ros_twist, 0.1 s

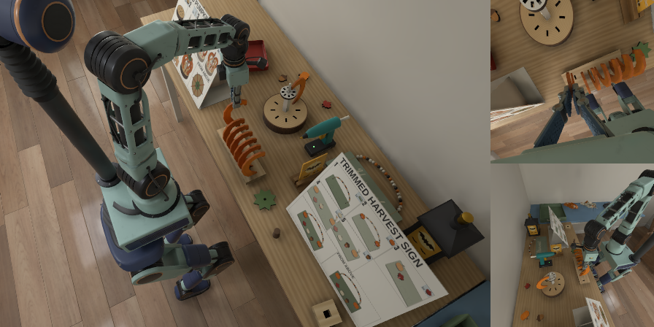R 384 158 202, 0 0 -100, -15 -99 0, 5. Base. Camera 88 -495 1061, 22 43 -87, 89 -45 0

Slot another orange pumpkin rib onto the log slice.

twist: {linear: {x: 0.130, y: 0.035, z: 0.016}, angular: {x: 0.01, y: -0.03, z: -0.69}}
gripper: {position: 0.000}
cmd_vel: {linear: {x: 0.000, y: 0.000}, angular: {z: 0.00}}
